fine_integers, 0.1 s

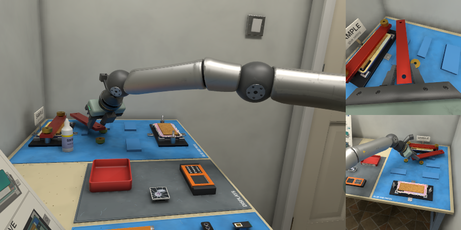R 782 -458 46, 33 -62 -71, -88 -47 0, 35. Base. Camera 729 413 299, -23 -94 -24, -97 22 6
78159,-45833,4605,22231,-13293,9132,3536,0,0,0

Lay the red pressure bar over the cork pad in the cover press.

78279,-45853,6177,22177,-13270,9211,23,15,0,1
